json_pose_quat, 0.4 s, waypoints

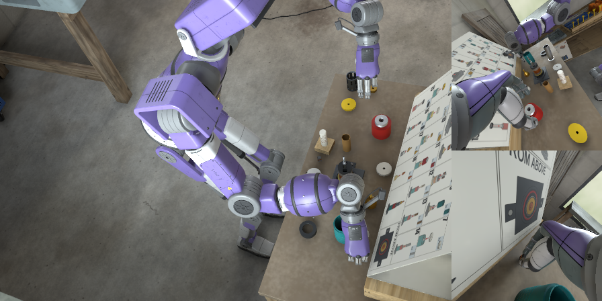R 537 -281 28, 1 -3 -100, 32 -95 3, 2, tips 15 33 124, 17 55 125, 6 44 73, -10 40 65. L 433 187 182, 1 0 -100, -26 97 0, 55, tips 15 -11 124, 24 -81 125, 6 -82 125, -10 -40 66. Base. Camera 709 -817 1527, -38 42 -82, 91 35 -23
{"right": {"position": [0.537, -0.281, 0.028], "rotation": [0.016, 0.987, 0.162, 0.005], "gripper": 0.002, "thumb": [0.015, 0.033, 0.124], "index": [0.017, 0.055, 0.125], "middle": [0.006, 0.044, 0.073], "ring": [-0.010, 0.040, 0.065]}, "left": {"position": [0.433, 0.187, 0.182], "rotation": [0.003, -0.131, 0.991, -0.001], "gripper": 0.055, "thumb": [0.015, -0.011, 0.124], "index": [0.024, -0.081, 0.125], "middle": [0.006, -0.082, 0.125], "ring": [-0.010, -0.040, 0.066]}, "base": [0.000, 0.000, 0.000]}

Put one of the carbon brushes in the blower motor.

{"right": {"position": [0.537, -0.281, 0.037], "rotation": [0.015, 0.986, 0.166, 0.005], "gripper": 0.000, "thumb": [0.016, 0.045, 0.120], "index": [0.018, 0.044, 0.122], "middle": [0.006, 0.044, 0.069], "ring": [-0.010, 0.040, 0.060]}, "left": {"gripper": 0.056, "index": [0.024, -0.082, 0.125]}, "base": [0.000, -0.001, 0.000]}
